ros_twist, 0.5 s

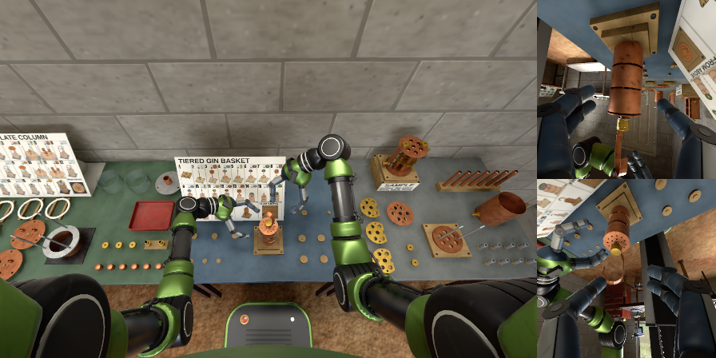R 446 -49 300, -47 31 -83, -45 -89 -8, 55, tips 0 -37 146, 12 36 147, -12 36 146. L 442 64 149, -28 -82 -50, 94 -33 0, 85, tips 0 52 145, 12 -50 146, -12 -50 146. Base. Head 0 58. Camera 103 0 1000, 53 0 -85, 0 -100 0

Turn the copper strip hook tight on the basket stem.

right_twist: {linear: {x: 0.005, y: 0.015, z: -0.032}, angular: {x: 0.33, y: 0.58, z: -0.11}}
right_gripper: {position: 0.056}
right_thumb: {thumb_x: 0.000, thumb_y: 0.000, thumb_z: 0.000}
right_index: {index_x: 0.000, index_y: 0.000, index_z: 0.000}
right_middle: {middle_x: 0.000, middle_y: 0.000, middle_z: 0.000}
left_twist: {linear: {x: 0.010, y: 0.030, z: -0.002}, angular: {x: 0.00, y: 0.00, z: 0.00}}
left_gripper: {position: 0.085}
left_thumb: {thumb_x: 0.000, thumb_y: 0.000, thumb_z: 0.000}
left_index: {index_x: 0.000, index_y: 0.000, index_z: 0.000}
left_middle: {middle_x: 0.000, middle_y: 0.000, middle_z: 0.000}
cmd_vel: {linear: {x: 0.000, y: 0.000}, angular: {z: 0.000}}
head: {pan: 0.00, tilt: 0.00}
